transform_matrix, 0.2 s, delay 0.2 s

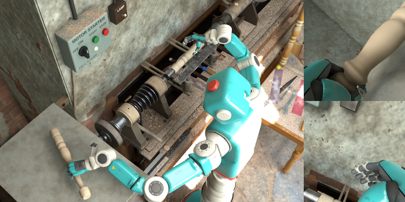R 377 -200 312, 24 54 -81, 97 -13 20, 50, tips 10 1 82, 14 60 83, 3 61 83, -8 61 81, -18 62 71. L 402 487 220, 38 32 -87, -47 -74 -48, 0, tips 11 -26 79, 14 -32 82, 3 -27 78, -7 -26 78, -17 -29 70. Camera -184 698 1409, 38 -44 -81, -77 -63 -2
right matrix: -0.008 0.971 0.238 0.377 0.834 -0.125 0.538 -0.200 0.552 0.202 -0.809 0.312; gripper: 0.050; thumb: 0.010 0.001 0.082; index: 0.014 0.060 0.083; middle: 0.003 0.061 0.083; ring: -0.008 0.061 0.081; little: -0.018 0.062 0.071
left matrix: 0.797 -0.472 0.375 0.402 -0.590 -0.742 0.318 0.487 0.128 -0.475 -0.871 0.220; gripper: 0.000; thumb: 0.011 -0.026 0.079; index: 0.014 -0.032 0.082; middle: 0.003 -0.027 0.078; ring: -0.007 -0.026 0.078; little: -0.017 -0.029 0.070

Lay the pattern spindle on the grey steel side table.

right matrix: -0.008 0.971 0.238 0.377 0.833 -0.125 0.539 -0.200 0.553 0.202 -0.808 0.312; little: -0.018 0.063 0.071
left matrix: 0.812 -0.464 0.354 0.402 -0.572 -0.754 0.325 0.496 0.116 -0.466 -0.877 0.202; thumb: 0.014 -0.054 0.061; index: 0.012 -0.014 0.071; middle: 0.003 -0.026 0.077; ring: -0.007 -0.025 0.078; little: -0.017 -0.028 0.070
